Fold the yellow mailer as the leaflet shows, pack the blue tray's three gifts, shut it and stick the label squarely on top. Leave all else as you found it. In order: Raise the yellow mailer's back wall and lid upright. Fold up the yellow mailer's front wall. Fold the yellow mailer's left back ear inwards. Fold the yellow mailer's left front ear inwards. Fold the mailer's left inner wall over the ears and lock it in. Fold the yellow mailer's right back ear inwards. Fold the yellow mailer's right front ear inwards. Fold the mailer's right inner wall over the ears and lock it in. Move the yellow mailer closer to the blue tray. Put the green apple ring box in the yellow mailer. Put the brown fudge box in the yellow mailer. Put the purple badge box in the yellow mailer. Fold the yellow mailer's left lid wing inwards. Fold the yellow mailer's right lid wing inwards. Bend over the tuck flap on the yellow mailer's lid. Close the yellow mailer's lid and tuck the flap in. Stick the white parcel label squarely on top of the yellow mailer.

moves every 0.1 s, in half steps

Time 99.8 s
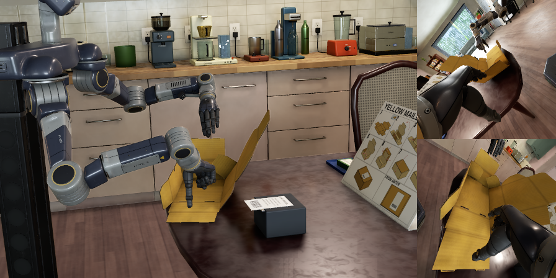C514 R490642648505599512536487593071t515488623i516605624m506544574r490540566l479539560e407614599 L497626773508595469505531595096t515512623i521397625m504394625r488393621l472396602e424599820

R501488432519530506500
R512498445520530504500e475508499
R521506458520532502500
R528510469519534499500
R534514475517534499500 L490500499502500501500
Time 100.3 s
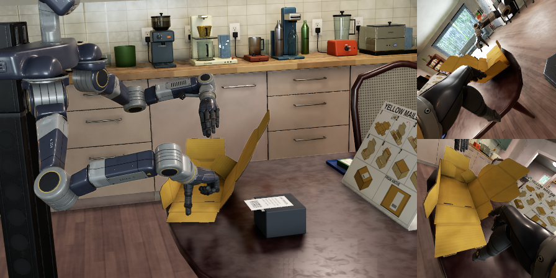C514 R494641632509595531564471571071t515488623i515605623m506544574r490540566l479539560e401618600 L497626773508595469505531595096t515512623i521397625m504394625r488393621l472396602e424599820

R536516475517534499500 L451500498506498500500
R535516481518532497500 L409502498511496499500
R528512496516528496500 L387504501513496500500e399524517
R524510517511524497500 L387504496515496500500e401516511
R519506558506514500500 L399508481514496502500e415518500
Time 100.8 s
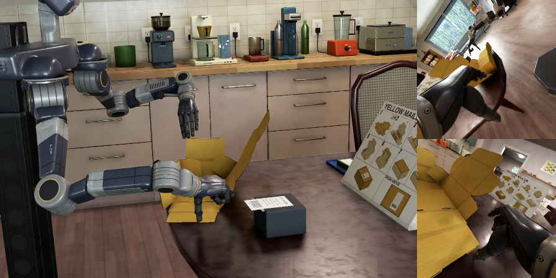C514 R503644630520589541580461545071t515488623i515605623m506544574r490540566l479539560e399624606 L475627773509597479502521598096t516512623i521397625m504394625r488393621l472396602e403604823

R512504587 L417514463512494501500e434518491
R507512569 L444522436514494502500e465518490
R501520532 L468528409514494502500e503516490
R500526508 L479530394514494502500e530514490
R498532501500498500500 L481530392515494500500e543514489
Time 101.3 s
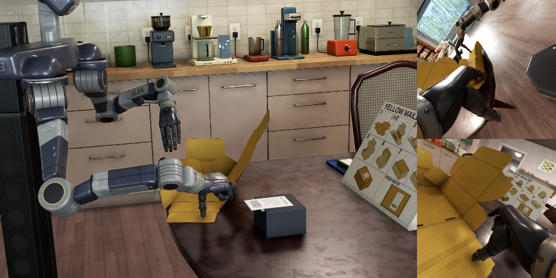C514 R506646643521589541581461543072t516488623i515605623m506544574r490540566l479539560e400627610 L461633754509599493496508600096t516512623i521397625m504394625r488393621l472396602e397609821

R494534507500482500500 L489532401513494500500e556514487
R490534514501468498500t498499500 L500530413510494501500e567512484
R491532516503462497500 L517522442
R489530516505460497500t496497499 L529514473
R487530517506458495500 L530506490
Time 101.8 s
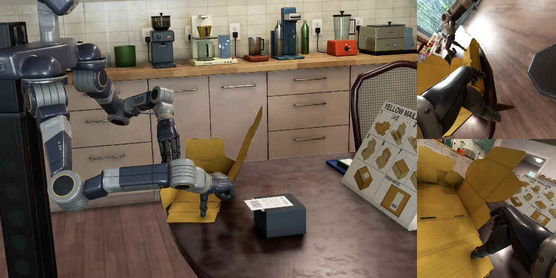C514 R504647645508590543569464563070t520490624i514606623m506544574r490540566l479539560e408621606 L462640736509600501492500600096t516512623i521397625m504394625r488393621l472396602e411611817

R487528517506460493500t493496498 L518496501
R488528513506470495500t491496498i502499501 L491484531498500499500
R491528510506482495500t490497497e511500505 L470472560494502498500
R492528506t489498497 L479466586490506499500
Rt490500499i501499500 L502466601487508500500
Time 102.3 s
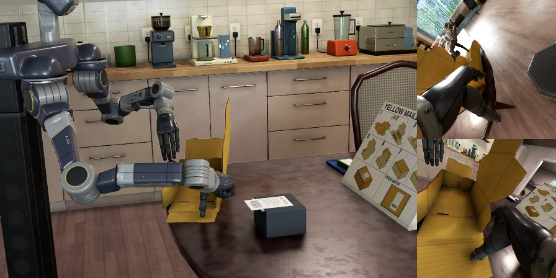C514 R502647648498590543554464576072t520487622i515605624m506544574r490540566l479539560e416616605 L460635747510599496494505600096t516512623i521396625m504394625r488393621l472396602e401610820

Rt490501500 L515468606485508500500e455482512
Rt488503500 L520470604485508500500e471478513
L535476587485506500500e505480512
Rt487503499i500499500 L554482566487506502500e536482511
Rt489503499i501497501 L583492539487506500500e571480508
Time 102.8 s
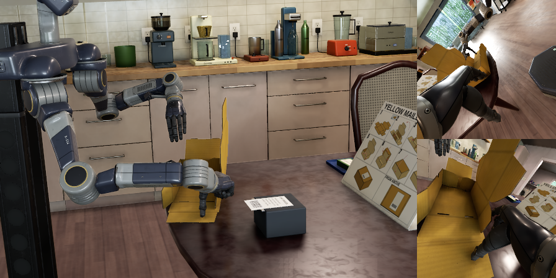C514 R502647648498590543554464576070t519489623i516604624m506544574r490540566l479539560e416616605 L468627772509598481501519598096t516512623i521396625m504394625r488393621l472396602e398605823

R499526498508496494500t491502499i500496501 L604500516487506500500e594480500
Rt493502499i500496501 L613504504487504500500e603480490
Rt493502500i500496502 L608504502489504501500e598476485
Ri500496501 L577502501494502500500
Rt492503500i500495501 L544500498496500499500
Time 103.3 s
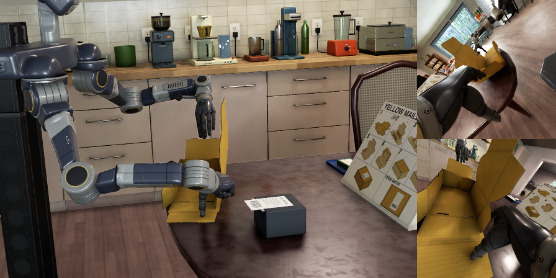C514 R502648648498590544553464576069t521488622i516600625m506544574r490540566l479539560e416616605 L493628775507595470505530595096t516512623i521396625m504394625r488393621l472396602e422600821

L518500497
Ri500499500 L503500497501500498500
Rt492504501
L501500498
hold
